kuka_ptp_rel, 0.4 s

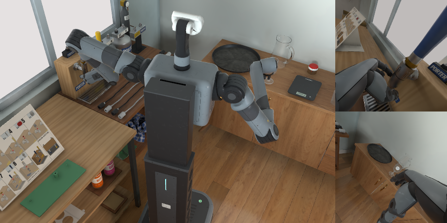R joints -1 37 -1 127 28 -83 22, 511 -324 212, 0 0 -100, 100 0 0, 96, tips 17 -13 122, 29 106 123, 6 107 125, -18 107 121. L joints 2 111 -62 125 29 -82 -124, 300 651 188, 51 70 -50, 85 -51 15, 18, tips 16 -23 123, 26 -71 125, 6 -43 72, -13 -40 64. Torso joints 725. Base. Camera -1063 -322 1395, 69 24 -68, 32 -95 -1

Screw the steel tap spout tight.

R: PTP_REL {A1 -0.01, A2 0.00, A3 -0.02, A4 0.06, A5 -0.03, A6 -0.04, A7 0.03}
L: PTP_REL {A1 -9.91, A2 10.24, A3 -9.10, A4 -4.17, A5 -40.23, A6 22.52, A7 14.70}
L: GRIP(18.3)
L: SET_middle({middle_x 0.0, middle_y -0.2, middle_z 1.1})
